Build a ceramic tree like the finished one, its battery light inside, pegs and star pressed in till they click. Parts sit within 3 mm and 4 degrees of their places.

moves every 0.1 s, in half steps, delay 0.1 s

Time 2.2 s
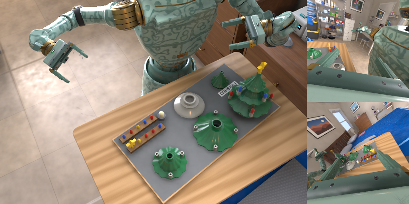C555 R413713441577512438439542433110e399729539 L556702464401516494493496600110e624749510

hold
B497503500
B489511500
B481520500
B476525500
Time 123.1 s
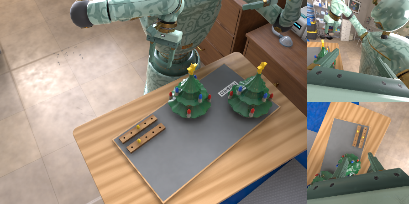C555 R493702433482592465409498542059e429661456 L571684498401516494493496600110e638742526

R465502500500484500500
R477500499500490500500
R489500501
hold
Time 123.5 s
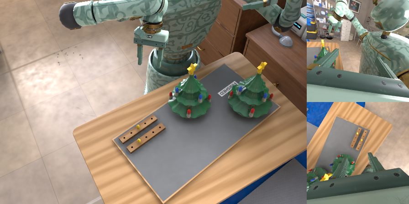C555 R483703432489592463404499527059e419666461 L571684498401516494493496600110e638742526

R500500500501500502500
hold
R500498500500500500500
R499498502
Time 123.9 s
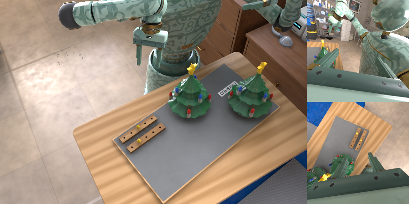C555 R482703432488592463404498526059e418666461 L571684498401516494493496600110e638742526

hold
hold
hold
hold
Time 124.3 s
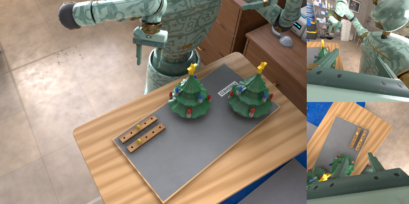C555 R482703432488592463404498526059e418666461 L571684498401516494493496600110e638742526

hold
hold
hold
hold
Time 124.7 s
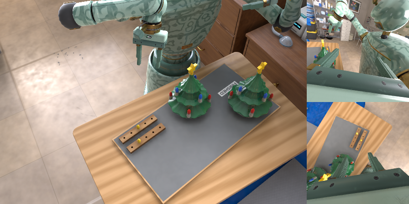C555 R482703432488592463404498527059e418666461 L571684498401516494493496600110e638742526

hold
hold
hold
hold
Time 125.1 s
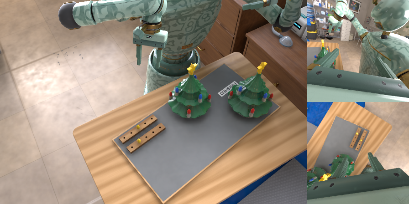C555 R482703432488592463404498527059e418666461 L571684498401516494493496600110e638742526

done
